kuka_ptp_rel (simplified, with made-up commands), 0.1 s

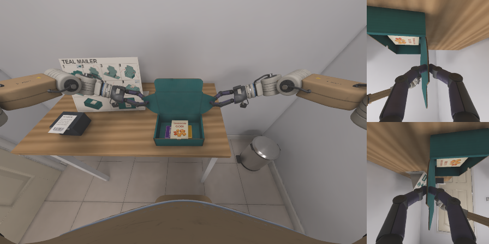R joints 85 38 -103 68 -23 41 -27, 536 -139 1031, 16 85 -50, -98 19 1, 0, tips 0 -7 145, 0 6 146. L joints 86 41 -105 64 -23 48 -30, 538 179 1032, 16 -85 -50, 98 18 0, 0, tips 0 6 145, 0 -7 146. Torso joints 570. Base. Head 0 52. Camera 96 0 1433, 62 0 -79, 0 -100 0

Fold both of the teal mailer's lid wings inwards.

R: PTP_REL {A1 -1.00, A2 2.77, A3 0.86, A4 5.84, A5 1.94, A6 -6.42, A7 2.29}
R: GRIP(0.2)
L: PTP_REL {A1 -1.82, A2 3.00, A3 2.29, A4 6.07, A5 1.30, A6 -6.61, A7 2.74}
